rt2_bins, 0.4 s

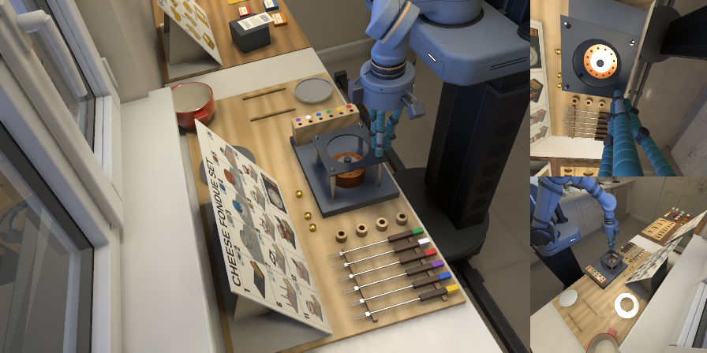R 364 283 964, 1 0 -100, -57 -82 0, 14. Base. Camera 694 929 1662, -7 -68 -73, -96 24 -13

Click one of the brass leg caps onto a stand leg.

0 128 129 126 128 128 128 255 128 128 128
